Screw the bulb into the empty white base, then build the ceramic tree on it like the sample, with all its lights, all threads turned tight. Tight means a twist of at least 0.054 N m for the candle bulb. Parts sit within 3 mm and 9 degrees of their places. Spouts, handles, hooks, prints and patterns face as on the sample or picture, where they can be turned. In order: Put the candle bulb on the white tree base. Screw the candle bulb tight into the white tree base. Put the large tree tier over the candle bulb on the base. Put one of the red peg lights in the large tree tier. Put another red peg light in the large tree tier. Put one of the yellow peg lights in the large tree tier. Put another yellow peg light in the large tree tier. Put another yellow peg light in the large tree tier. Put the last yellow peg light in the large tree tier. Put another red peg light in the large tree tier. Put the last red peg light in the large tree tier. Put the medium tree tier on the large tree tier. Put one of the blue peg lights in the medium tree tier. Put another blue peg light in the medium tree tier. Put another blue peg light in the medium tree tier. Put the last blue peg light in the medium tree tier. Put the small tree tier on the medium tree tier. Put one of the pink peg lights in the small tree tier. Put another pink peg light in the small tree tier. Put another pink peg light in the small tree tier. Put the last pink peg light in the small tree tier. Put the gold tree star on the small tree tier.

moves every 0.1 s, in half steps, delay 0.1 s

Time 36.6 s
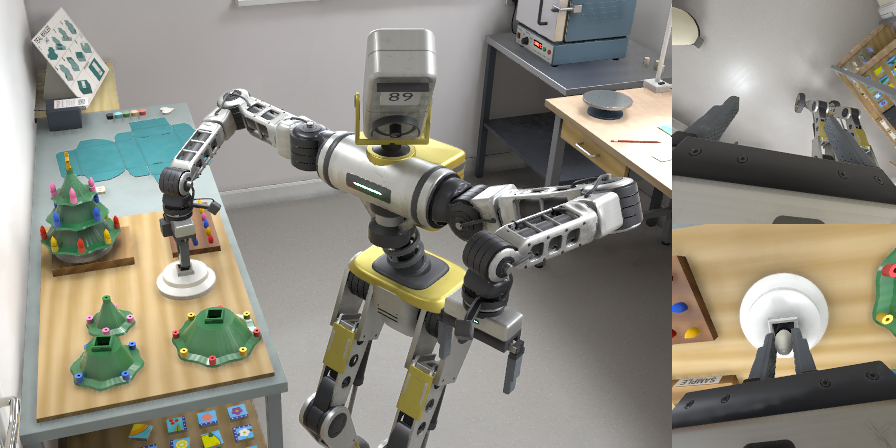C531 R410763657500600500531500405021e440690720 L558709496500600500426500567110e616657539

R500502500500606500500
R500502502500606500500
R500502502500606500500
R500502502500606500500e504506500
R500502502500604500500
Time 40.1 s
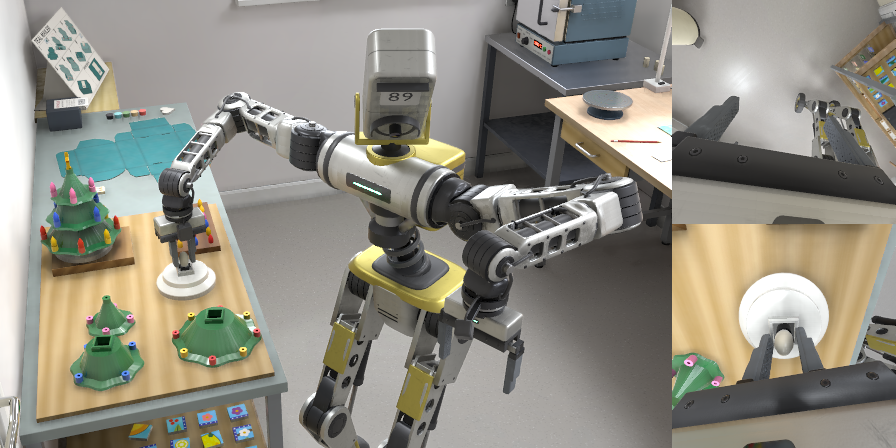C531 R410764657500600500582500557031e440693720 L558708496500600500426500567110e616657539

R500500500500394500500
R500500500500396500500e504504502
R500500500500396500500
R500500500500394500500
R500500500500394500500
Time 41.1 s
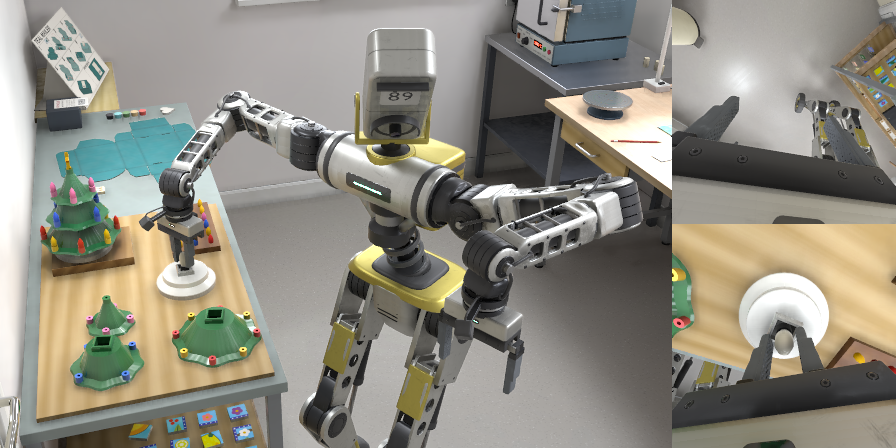C531 R410764657500600500415500552031e440692720 L558708496500600500426500567110e616657539

R500500500500394500500
R500500500500394500500e502504500
R500500500500394498500
R500500500500394500500
R500500500500394500500
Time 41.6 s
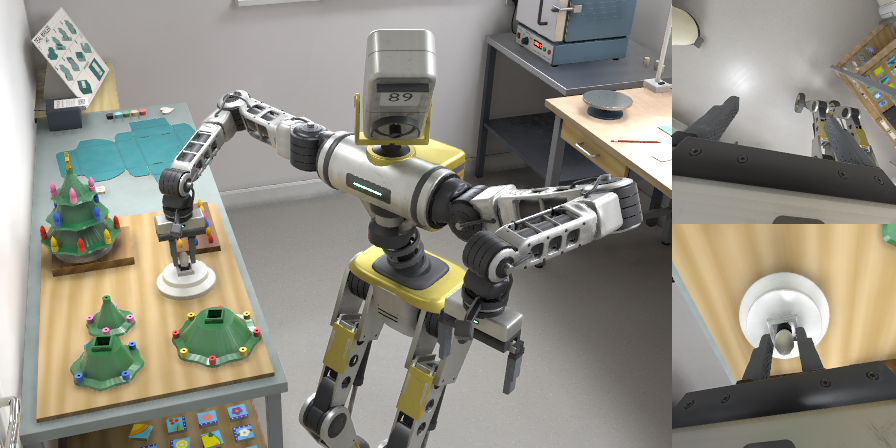C531 R410764657500600500410500457031e440692720 L558709496500600500426500567110e616657539

R500500500500396500500
R500500500500396500500e502504498
R500500500500394500500
R500500500500394500500
R500500500500394500500
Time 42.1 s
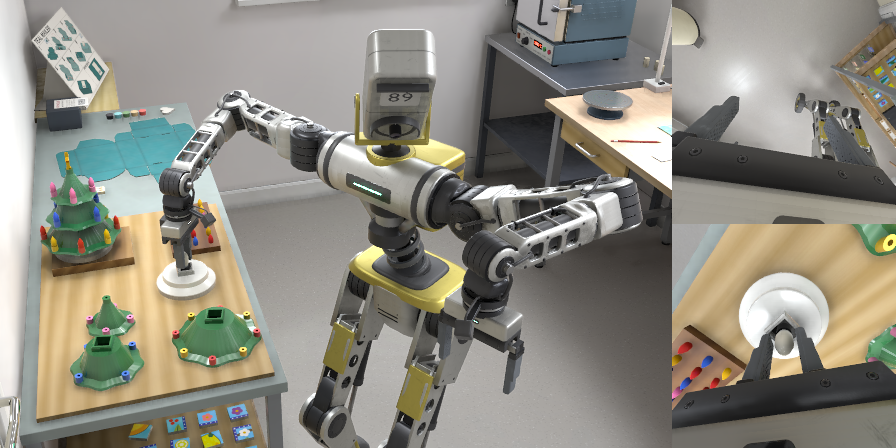C531 R410764657500600500487500401031e440691720 L558709496500600500426500567110e615657539

R500500500500394500500
R500500500500396500500e500502498
R500500500502402500500
R500500500502438500500
R500500500500478500500
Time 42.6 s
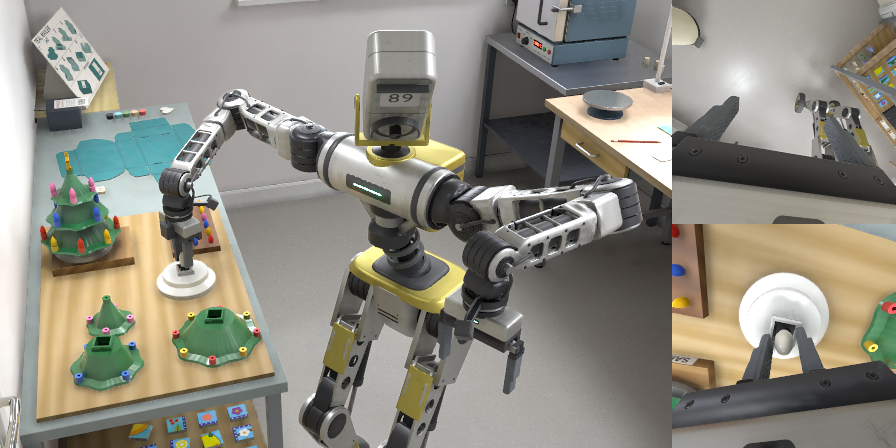C531 R410764657500600500572500430031e440691720 L558709496500600500426500567110e615657539

R500500500
R500500502500500500487
hold
R500500500
hold
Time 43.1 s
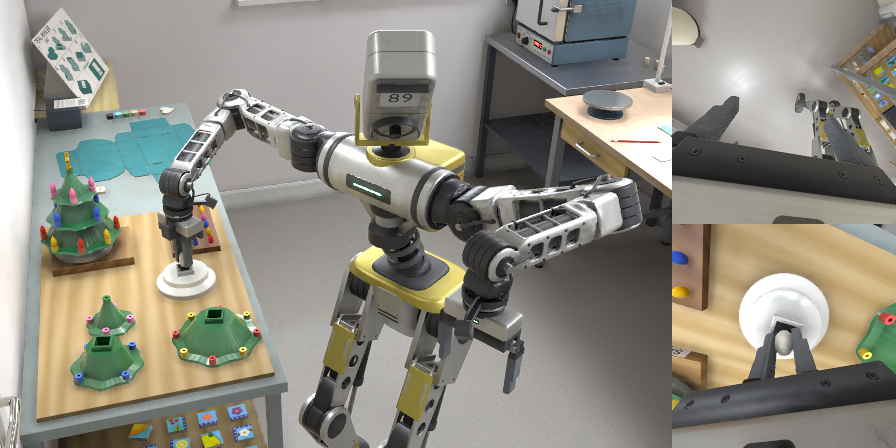C531 R410764657500600500575500434021e440691720 L558709496500600500426500567110e615657539

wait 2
R500500500500546500500
R500500500500590500500
R500500500500604500500e500506500 Le500500498
R500500500500604500500
R500500500500606500500
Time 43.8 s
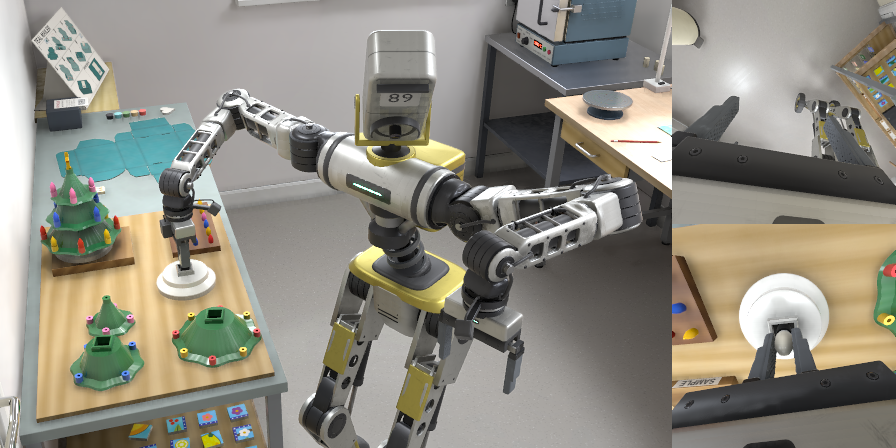C531 R410764657500600500531500405021e440691720 L558708496500600500426500567110e616657539

R500500500500606500500
R500500502500606500500
R500500502500606500500e502506500
R500500502500606500500
R500500502500606500500
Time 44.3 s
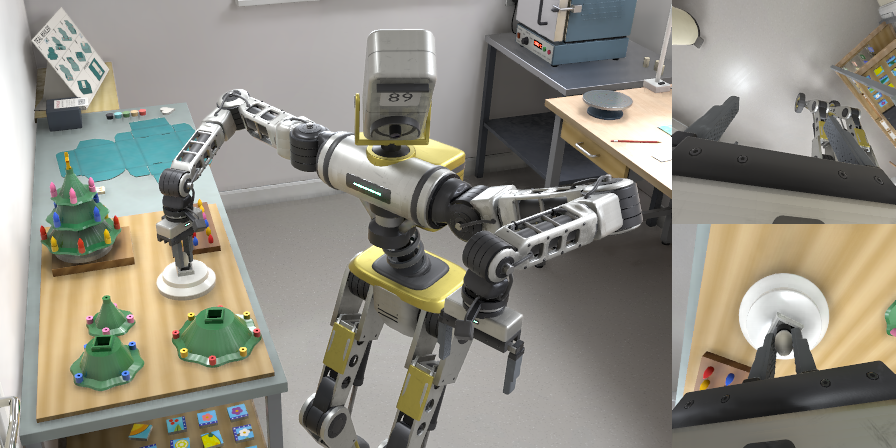C531 R410764657500600500437500422021e440691720 L558709496500600500426500567110e616657539

R500502502500606500500
R500502502500606500500
R500502502500606500500e502506502 Le500500498
R502502502500606500500
R502502502500606500500
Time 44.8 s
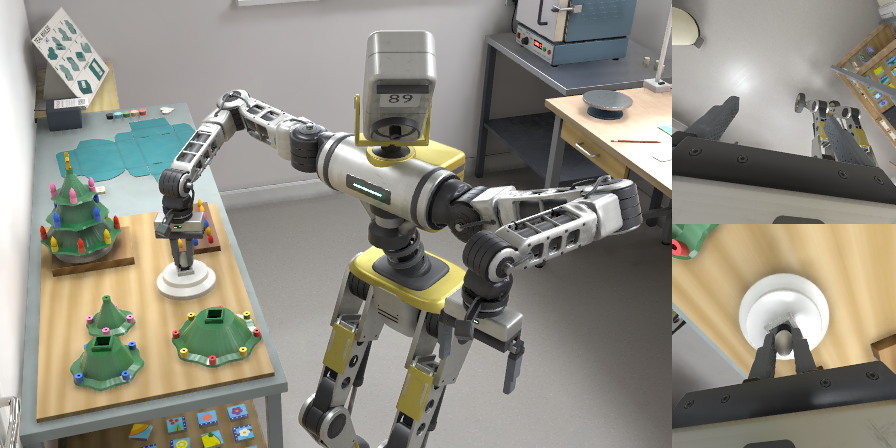C531 R410764657500600500401500510021e440691720 L558708496500600500426500567110e616657539

R502502502500606500500
R502502502500606500500
R502502502500606500500e502506500 Le500500498
R502500502500606498500
R502500502500606498500
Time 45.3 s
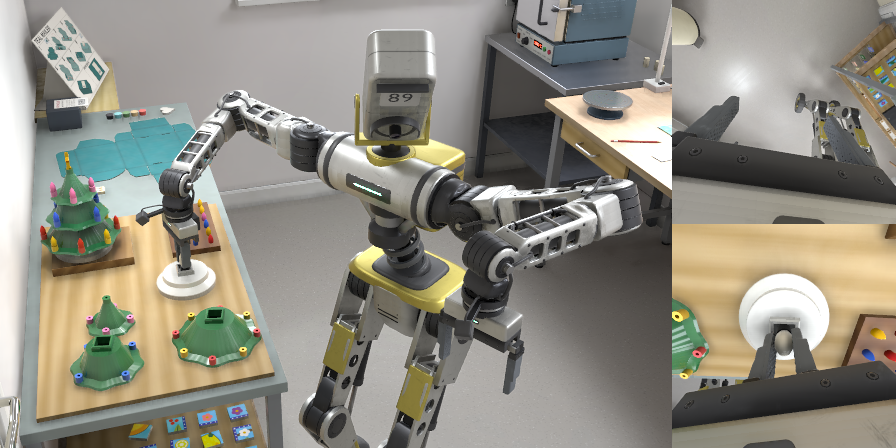C531 R410764657500600500455500589021e440692720 L558708496500600500426500567110e616657539

R502500502500606500500
R502500500500606500500e502508498
R502500500500606500500
R500500502500600500500
R500500502500564500500
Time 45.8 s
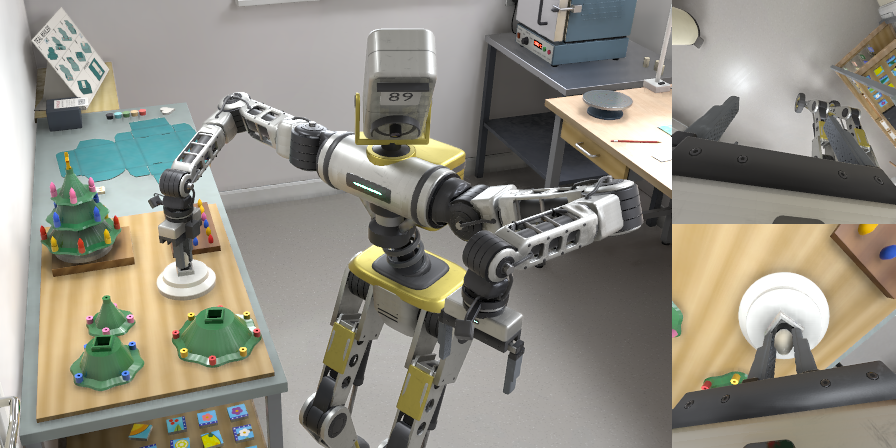C531 R410764657500600500550500587022e440693721 L558709496500600500426500567110e616657539

hold
hold
hold
R500500502500500500510
R500500502500500500509
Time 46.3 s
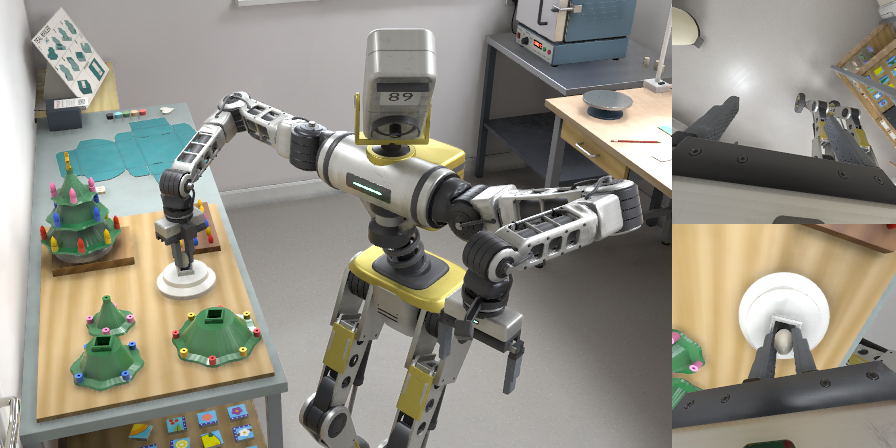C531 R410764657500600500572500570021e440692721 L558709496500600500426500567110e616657539

R500500500
hold
R500486498
R500460500
R502432494500498500500
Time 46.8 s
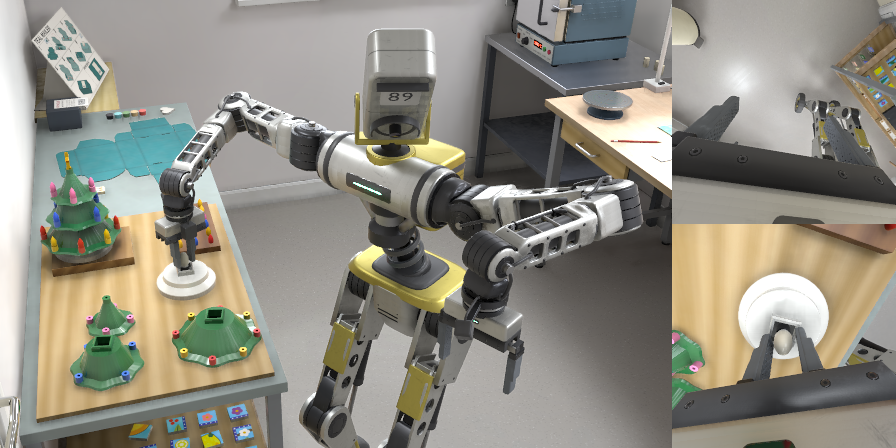C531 R410763657500600500572500570030e440692721 L558709496500600500426500567110e616657539

R509412481500492498500
R519422461500482498530
R530454436500472500500
R537486420500464500500
R540510416500462500500
